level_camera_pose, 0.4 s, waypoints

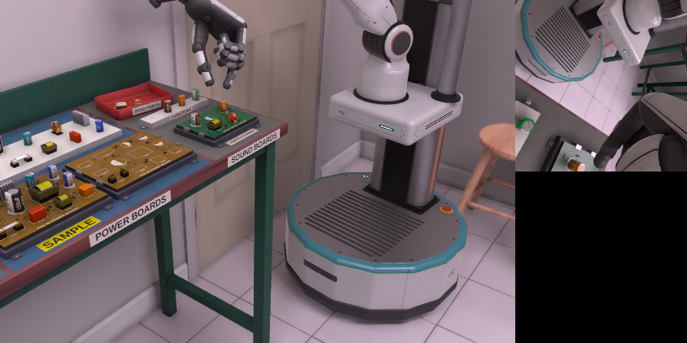R -86 462 1283, 4 79 -61, 84 31 45, 11, tips 21 43 177, 22 90 178, 9 62 105, -14 57 94, -30 56 84. Camera 1377, 1 48 88, 100 -1 0
R479615571504579439584531545011t500500500i500500500m500500500r500500500l500500500

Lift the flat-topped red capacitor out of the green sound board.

R485618562512564425594516529008t500501500i500498500m499500500r500500499l500500501
